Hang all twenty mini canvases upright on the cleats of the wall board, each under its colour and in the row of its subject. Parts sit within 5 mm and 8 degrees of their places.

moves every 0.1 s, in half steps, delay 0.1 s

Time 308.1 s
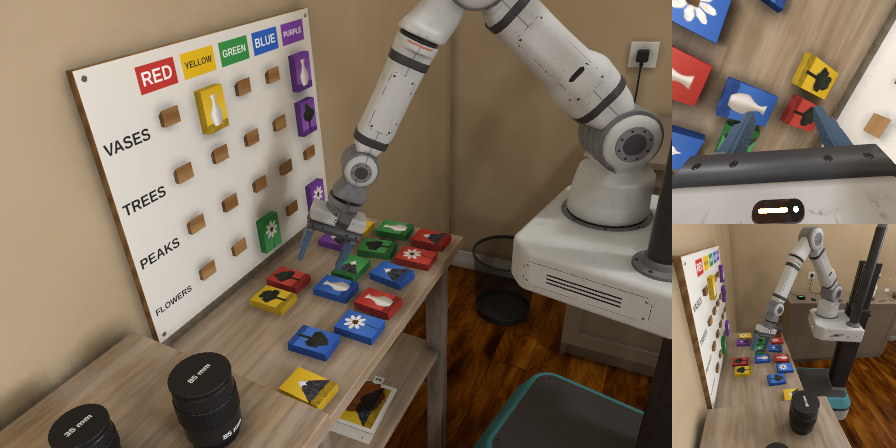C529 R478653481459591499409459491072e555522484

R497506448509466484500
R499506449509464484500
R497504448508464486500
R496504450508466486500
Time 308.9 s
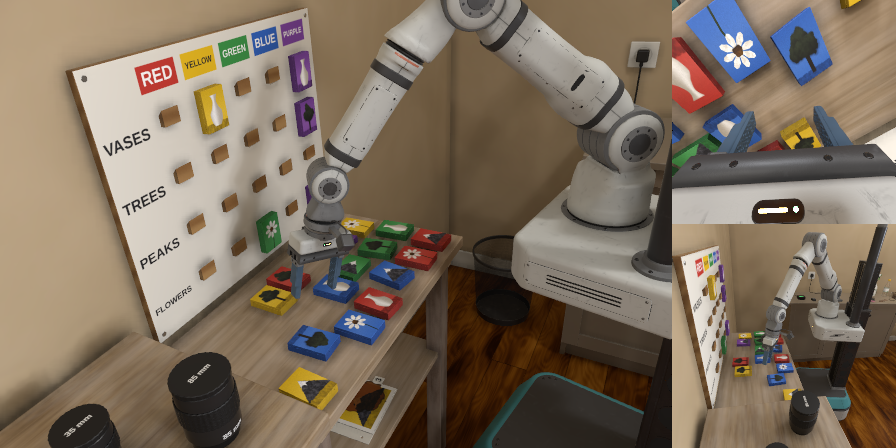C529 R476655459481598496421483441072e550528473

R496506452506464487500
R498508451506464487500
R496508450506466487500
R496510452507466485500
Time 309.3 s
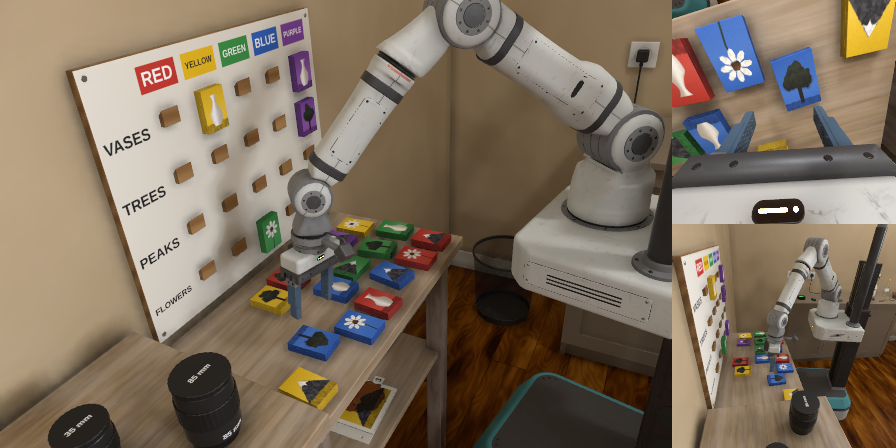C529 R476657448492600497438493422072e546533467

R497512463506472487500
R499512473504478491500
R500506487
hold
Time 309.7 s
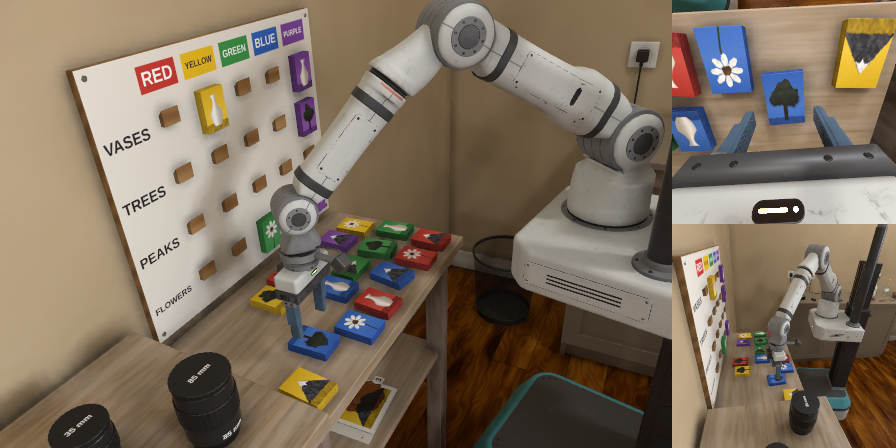C529 R475659441501600500454501411072e543540462

hold
R500532500
R500560500
R500560500
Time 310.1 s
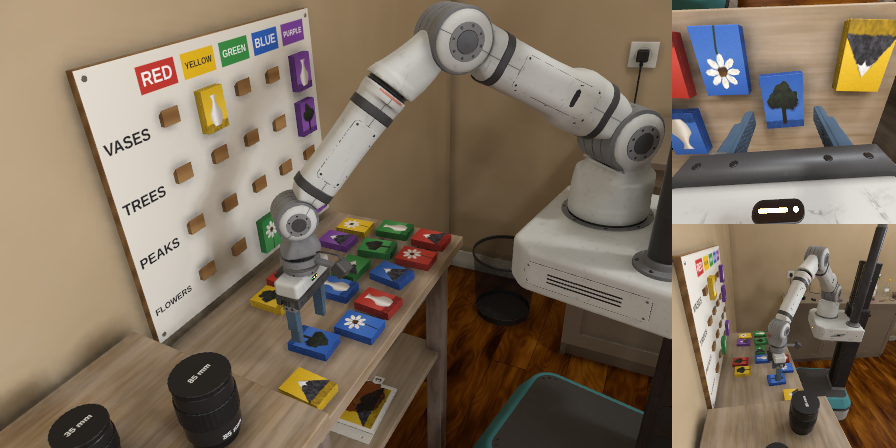C529 R475663441501600500454501411072e542541461

R500540500500500500482
R502522501
R500512500
hold
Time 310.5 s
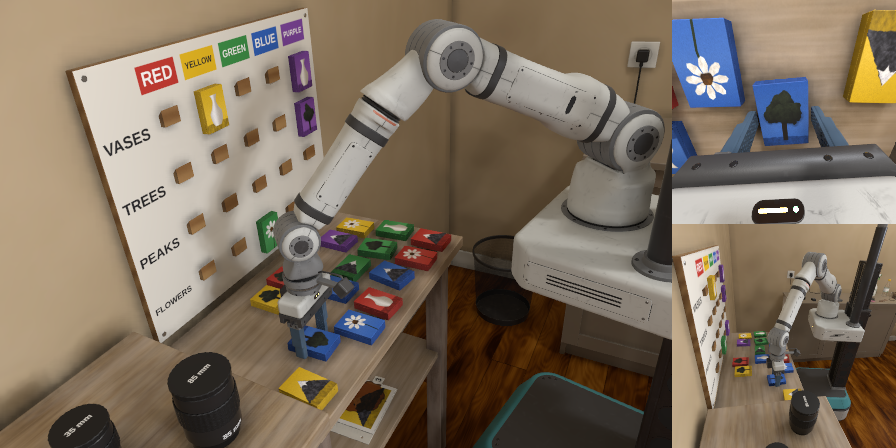C529 R475671441501600500454501411062e539547460

hold
hold
hold
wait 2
R500470500
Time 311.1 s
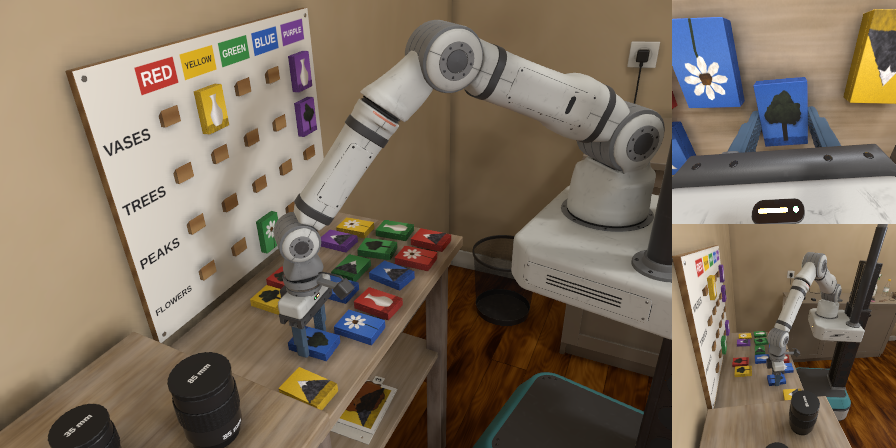C529 R475671441501600500454501411055e538548460

R500444500500506500500
R500452500499544502500
R501480503497580501500
R498482510495574506500
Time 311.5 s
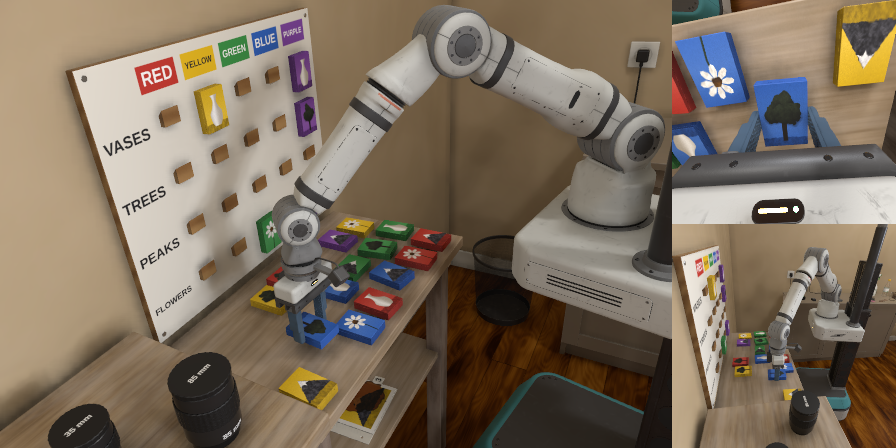C529 R475663441500600500436500423055e541543461

R496468518492548512500
R497460525491534516500
R495464531491532516500
R496468533491532516500
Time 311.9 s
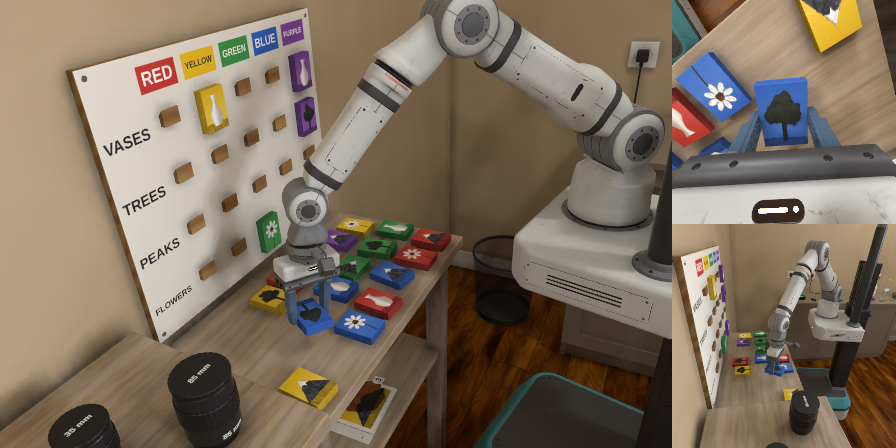C529 R475657445491599495413490451055e545536465

R498468534491532516500
R497470536491532516500
R495470535491532516500
R495470535491532516500
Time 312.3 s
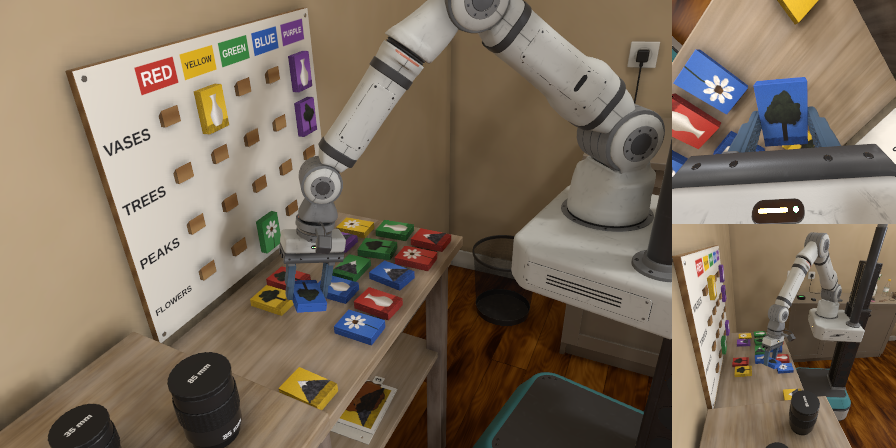C529 R474651451479598493407478471055e550528470

R497470536491532516500
R496472538488532517500
R496472538488532517500
R496472538489532515500
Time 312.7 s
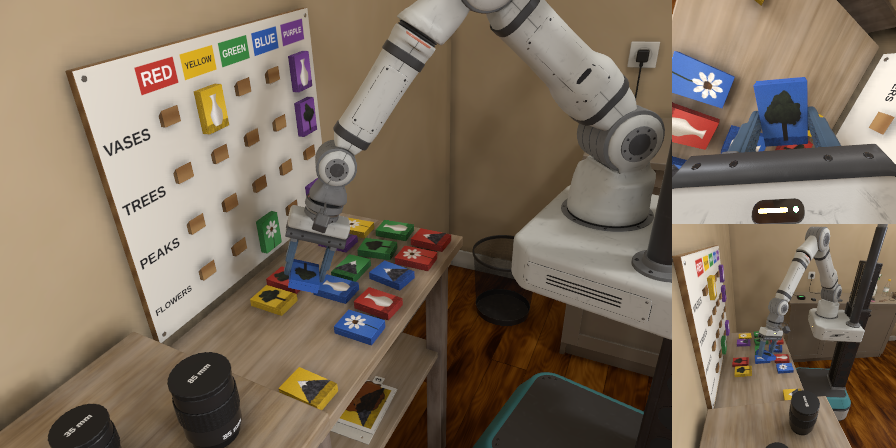C529 R473645460464593492407464500055e555522475

R496470538489530515500
R496470538488530517500
R497472540487530518500
R497472540487530518500
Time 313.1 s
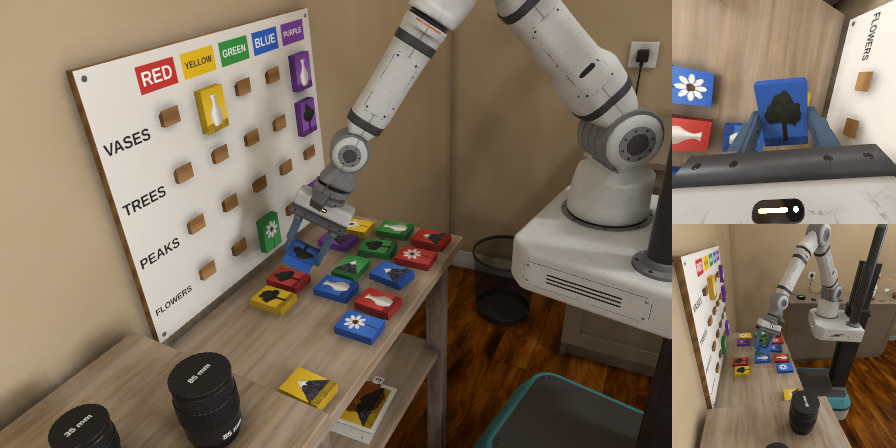C529 R472638468452587494414454524055e560517478

R496472542488530517500
R494472541487530518500
R497472540485530518500
R497472540485530518500
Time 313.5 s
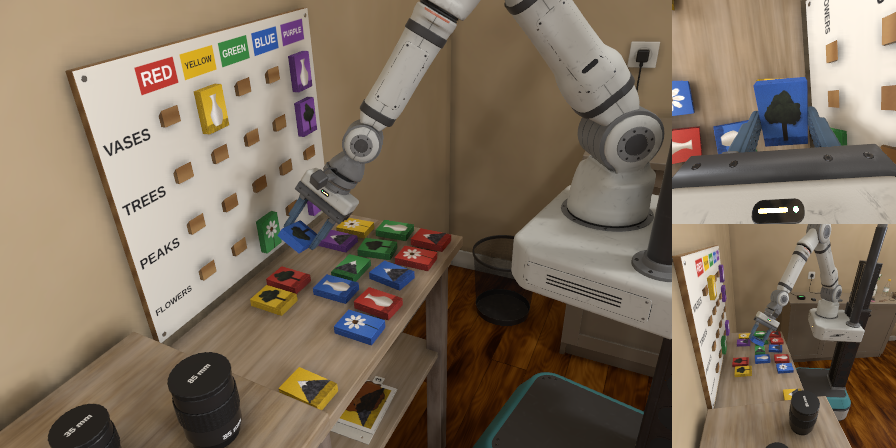C529 R471633477440580498429447547055e564514482

R496470542485528519500
R496472542486528520500
R496470542486528520500
R496470542486528520500
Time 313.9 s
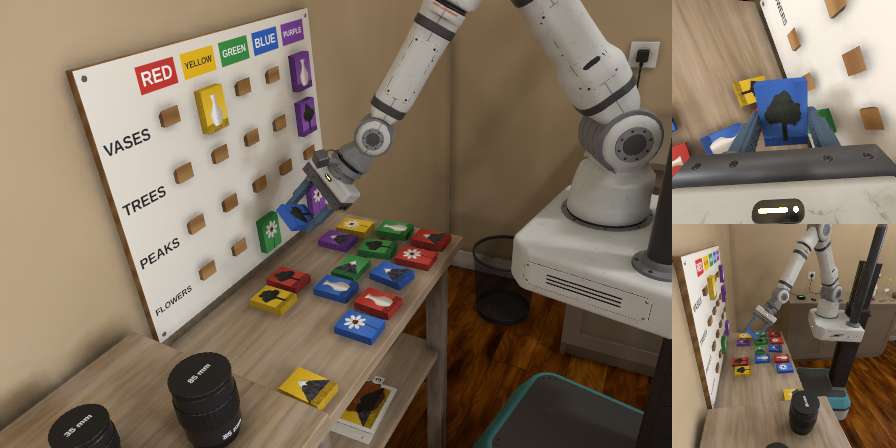C529 R470626486429570504449445566055e568511484

R498472543485526519500
R497470545484526521500
R497470545485526524500
R498470543485526524500
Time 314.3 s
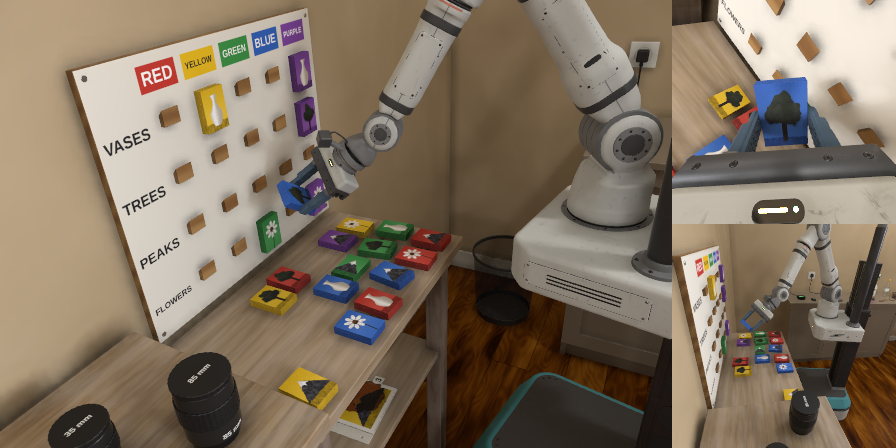C529 R469620495421560511472447580055e570510487

R497470545486526522500
R497470545485524524500
R497470545485524524500
R497470545485524524500
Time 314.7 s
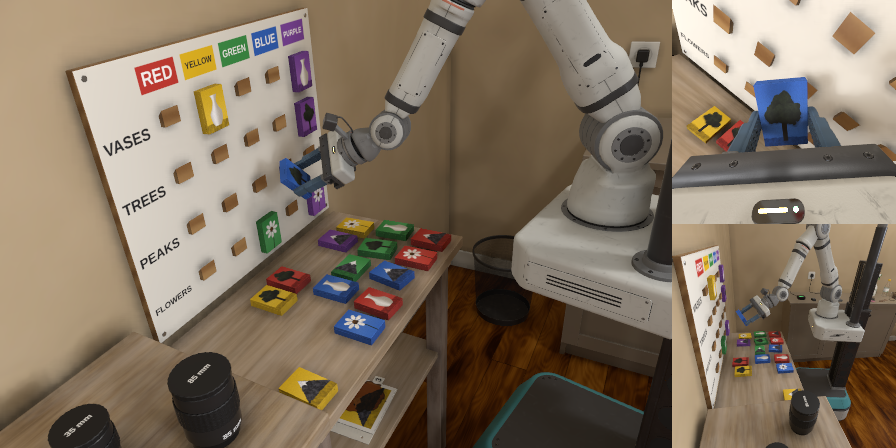C529 R469614505414547521496454589055e571509489

R496468547486522526500
R497468545485522528500
R498470548485522528500
R498470548485520528500
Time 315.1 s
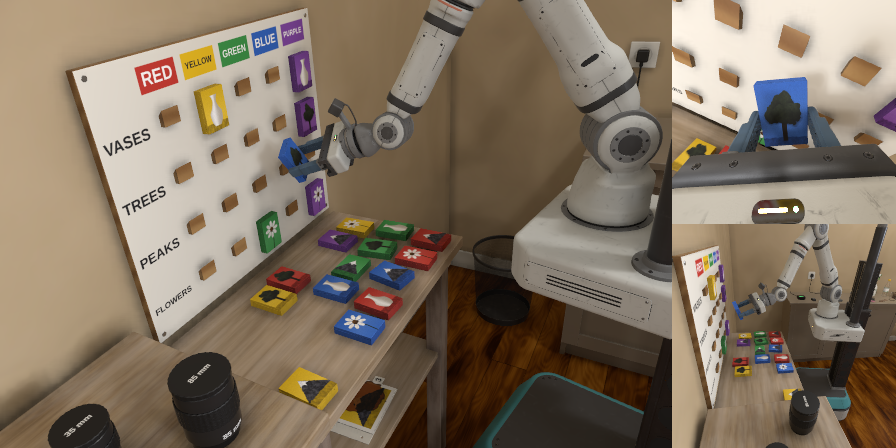C529 R468607515411533531520466592055e571510491

R498468548487518529500
R496468547487518529500
R496470547487518529500
R496470547488516532500
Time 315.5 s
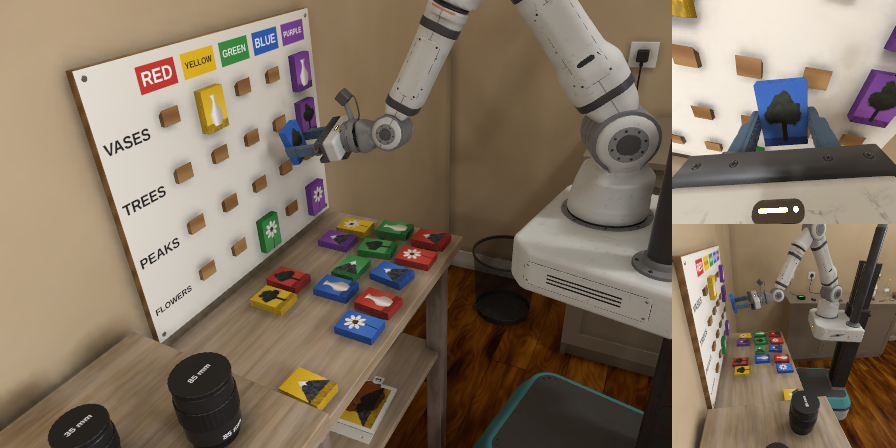C529 R467601524410519540536480591055e569511494

R495470546488516532500
R493476539490512526500
R495484526494508519500
R496490514497506512500
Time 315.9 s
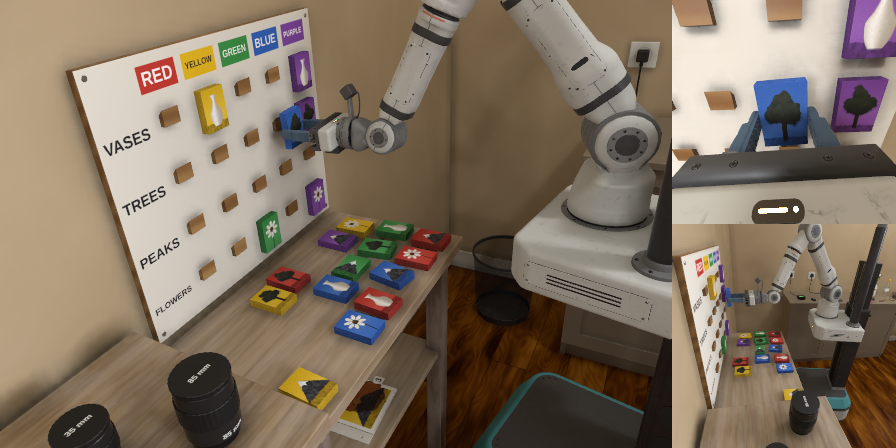C529 R466595534413503549549498587055e565514496

hold
hold
hold
R485500509
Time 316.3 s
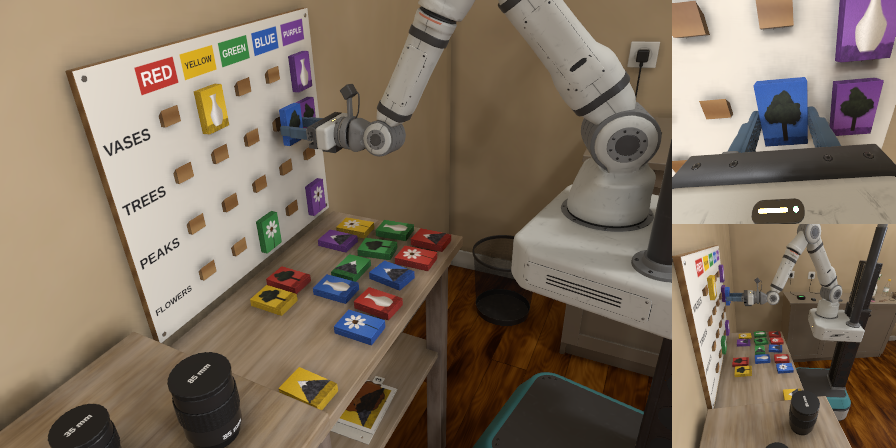C529 R466594535414500551551501586055e564515497

R470500517
R469502519
R478506514
R488516508
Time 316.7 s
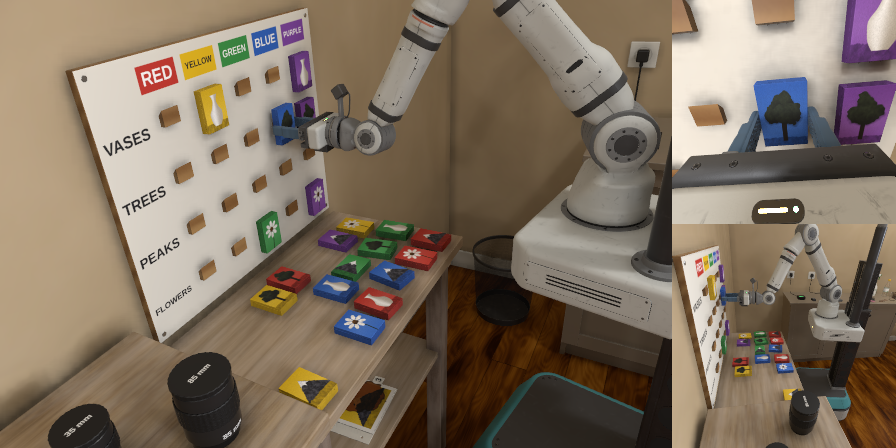C529 R460595538414500551551501586055e562517498

R492524503
R497518501
R500506500
hold
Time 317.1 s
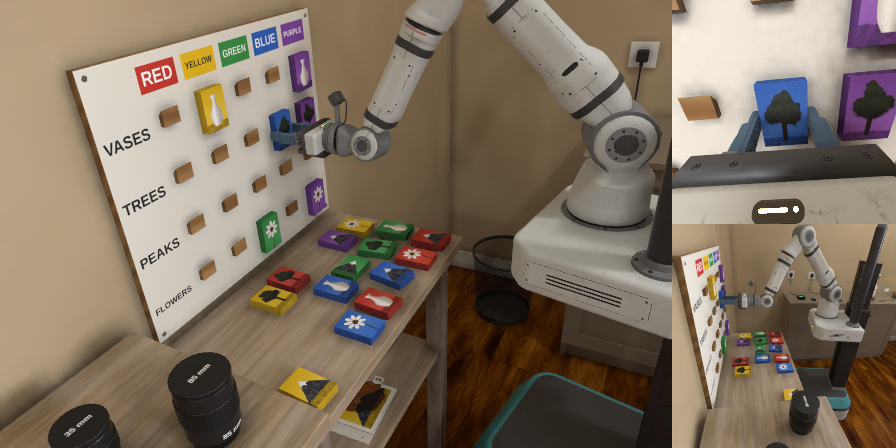C529 R459598539414500551551501586055e559520499

hold
R502500501498500499517
hold
hold
hold
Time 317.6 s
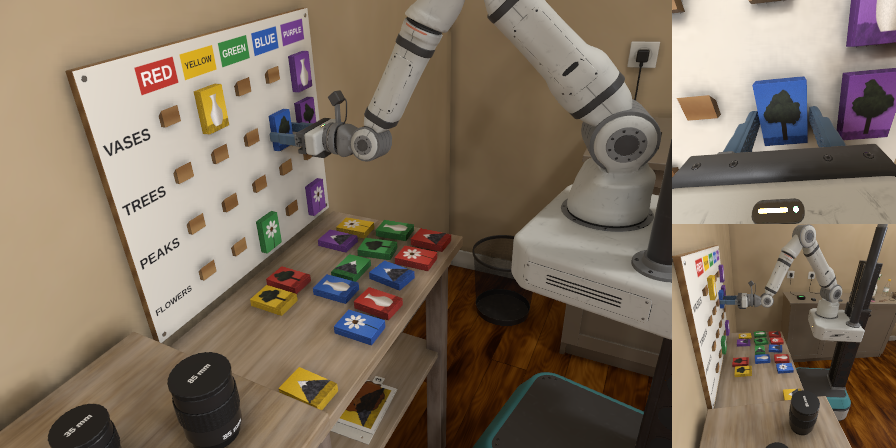C529 R459599539414501551551501586067e559520499

hold
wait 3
R524500487
R546502472498498499500
R545506470486496498500
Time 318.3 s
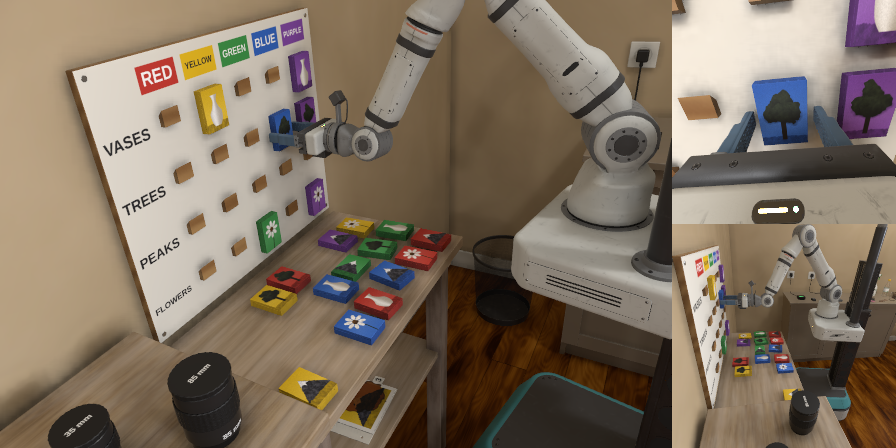C529 R461599538414501551551501586072e560519499

R530514477471496496500
R522522481464496492500
R520526480462496492500
R520530480461496493500
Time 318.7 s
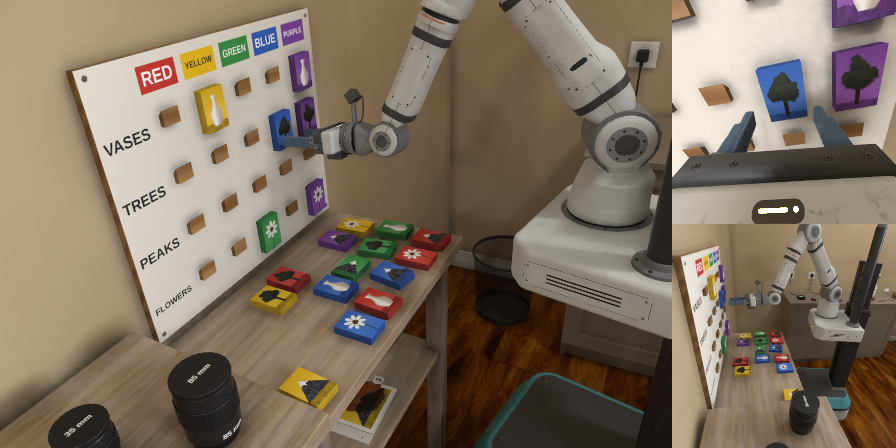C529 R468601533413510548549512586072e566514496

R517532481462498492500
R517532481462500492500
R517530481462502492500
R517534481463504490500
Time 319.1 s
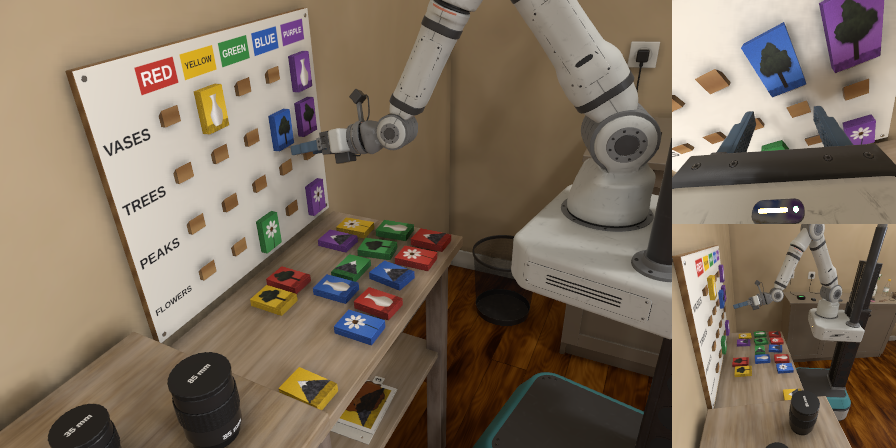C529 R472608528413529540549536580072e570511496

R515534481464504488500
R515534481464506488500
R515534481464508488500
R515536481465510486500
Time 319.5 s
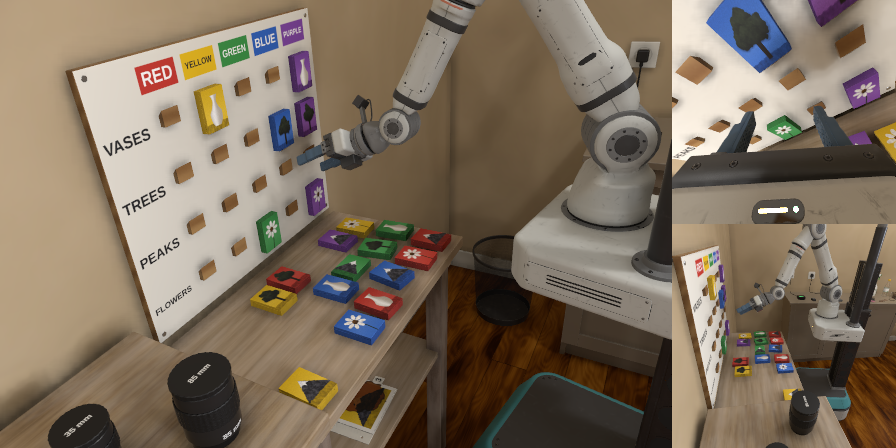C529 R476615524417546533555552566072e572509496

R515536481465510486500
R517536481465510484500
R516536483467512485500
R515534482468514483500
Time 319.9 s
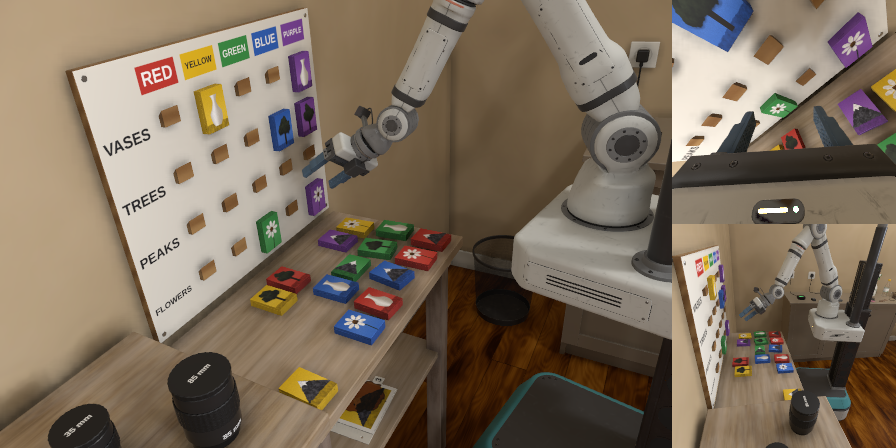C529 R479623520425562525565560546072e573509496

R515536481469516481500
R517536481471518482500
R517536481473518483500
R517536481473518481500
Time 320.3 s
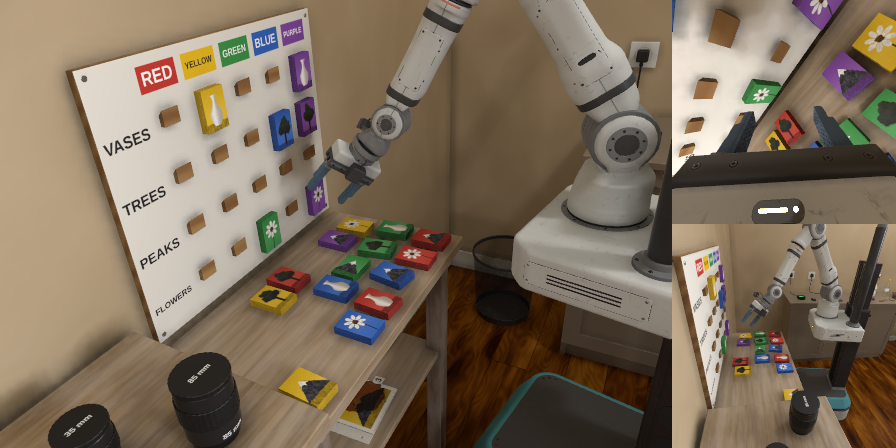C529 R482630517435574518575560527072e572510496

R517536481474520479500
R515536481475520478500
R515538481478522477500
R516536483480522476500
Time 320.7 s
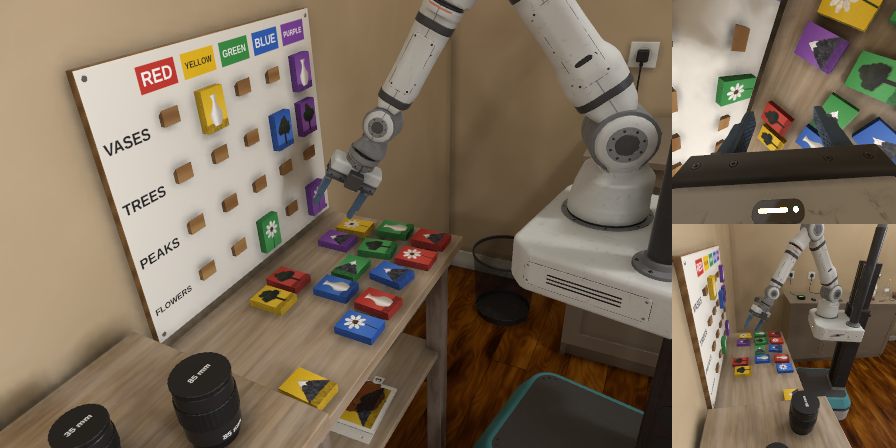C529 R486638512450586510587550501072e568512496

R518536484482524476500
R516536483483524475500
R516536483483524475500
R516536483487526475500
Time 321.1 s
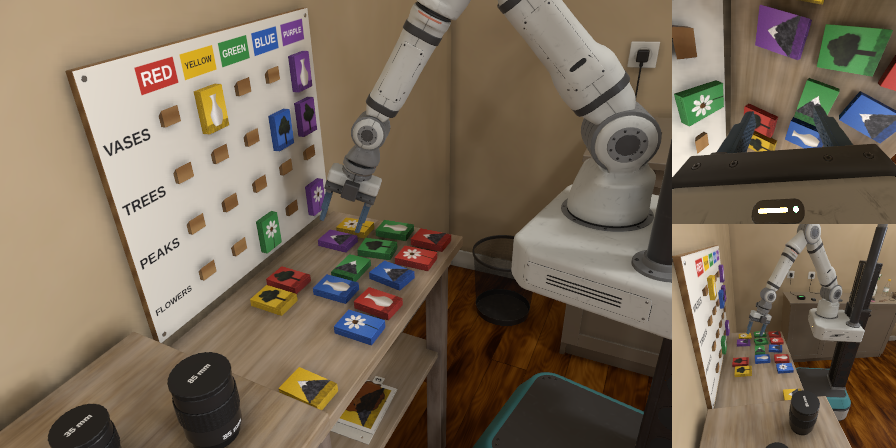C529 R490646509468595505592532479072e563516496

R516536483490526474500
R516536485493526473500
R517534488493526473500
R513530491495522478500
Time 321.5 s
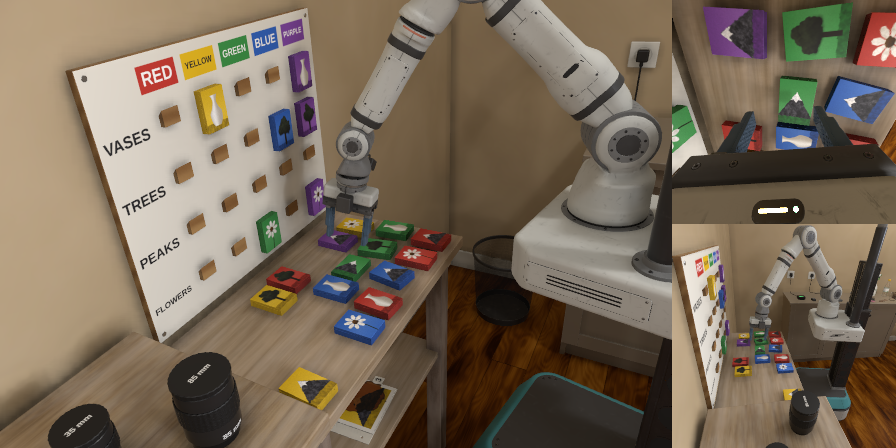C529 R493654505488599501591512460072e556522496

R510522493499516484500
R503512497500508491500
R501502498
R500498500
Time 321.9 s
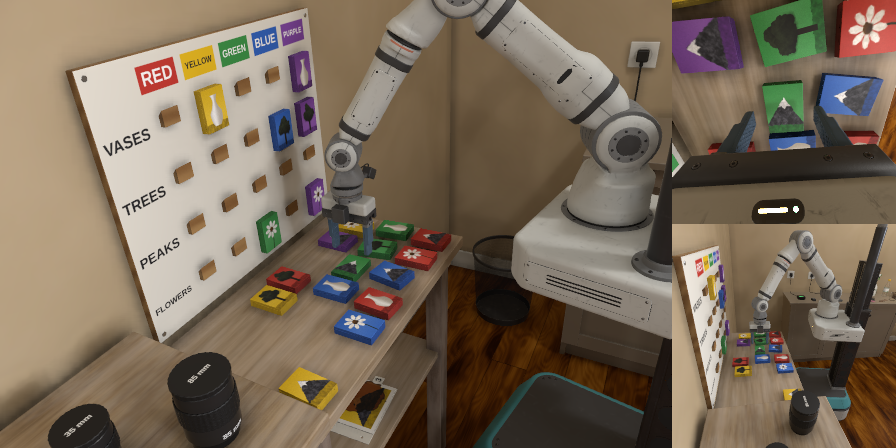C529 R495659504500600500586500449072e551526496

hold
R500504500
R500530500
R500556500
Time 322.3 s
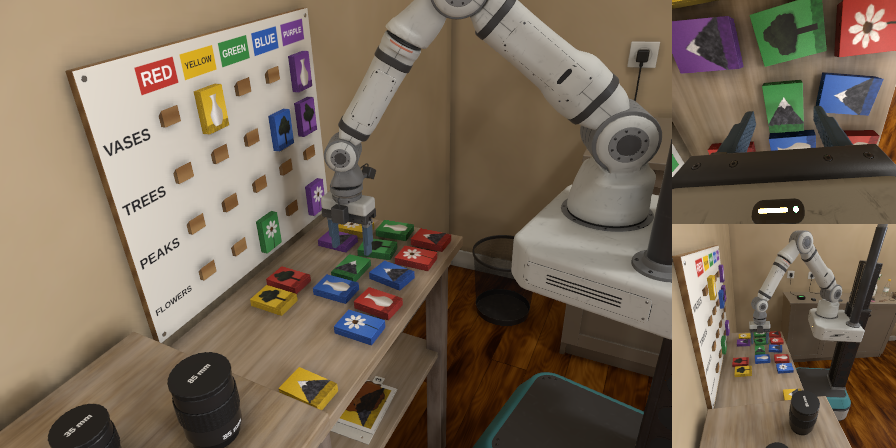C529 R495659504501600500586499449072e551527496

R500560500
R500542500500500500482
R503522499
R500510500
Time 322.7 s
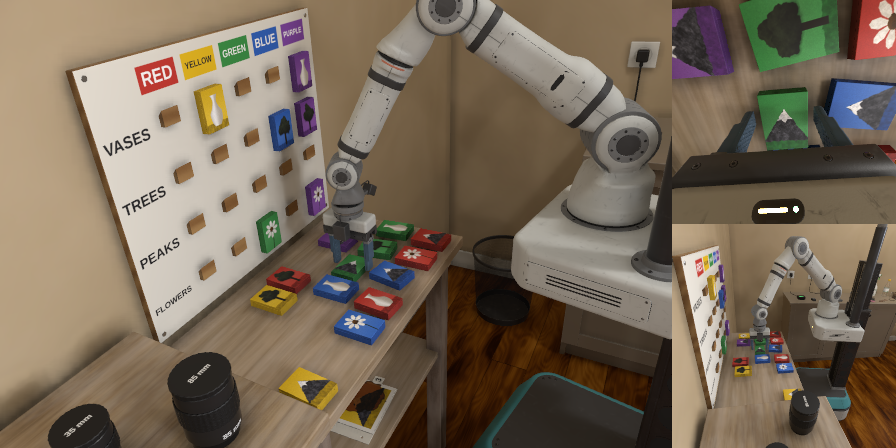C529 R495669504501600500586499449072e545533497

R500504500
hold
hold
hold
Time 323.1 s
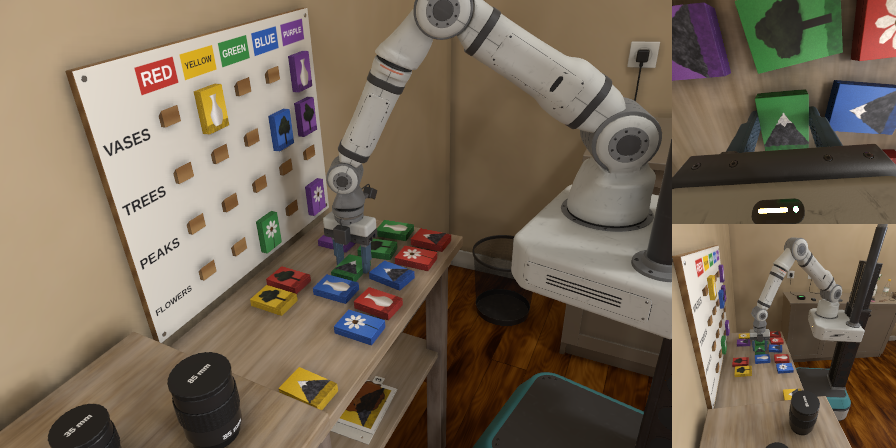C529 R495671504501600500586499449057e545534497

hold
hold
R500468500
R500440500501498503500
R494440499501490512500
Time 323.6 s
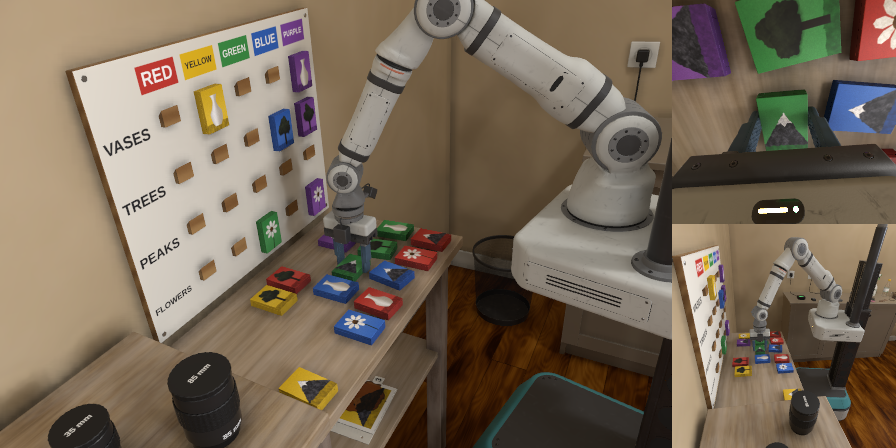C529 R495671504501600500586499449055e546533497

R489458499501480522500
R481468502503474528500
R479470503507472527500
R477470503510474526500
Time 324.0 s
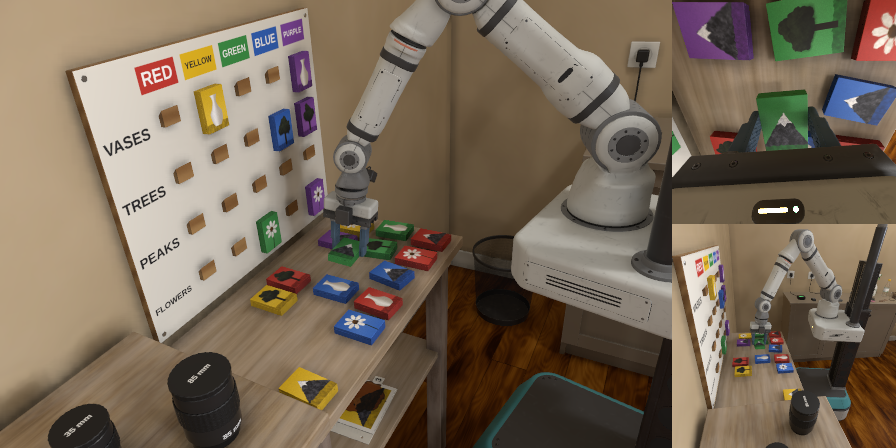C529 R493659504487599500591512460055e553524496

R477470503512474527500
R477470503513474525500
R475472502514474526500
R472472503517476525500
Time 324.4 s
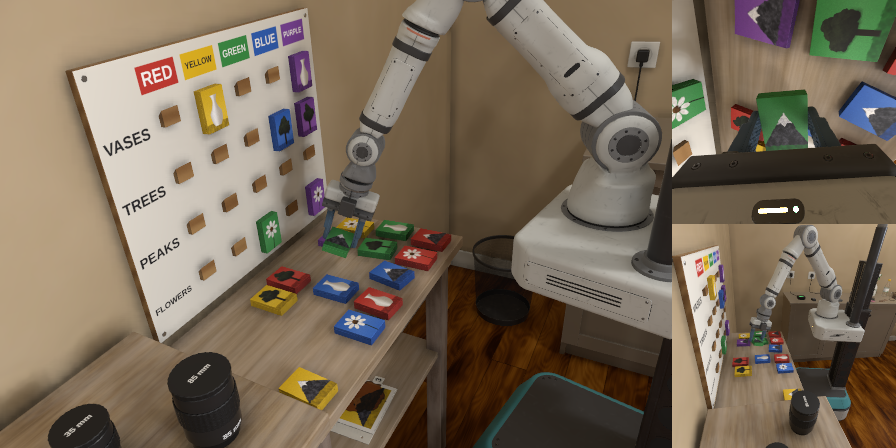C529 R488653505468595504592533480055e558520495

R474472504520476524500
R474472504522476523500
R475472506523478522500
R475472506526480521500
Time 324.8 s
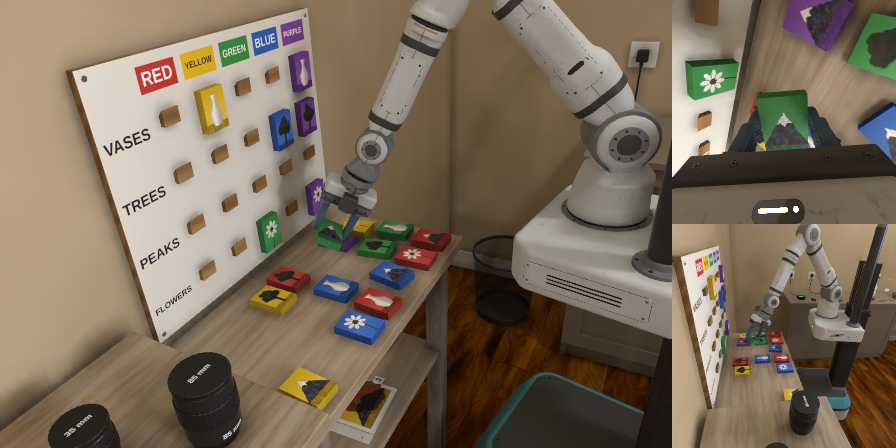C529 R482647505450586509586550502055e560518494

R475472506526480521500
R474474504528482520500
R474474504528482520500
R476474504529482518500
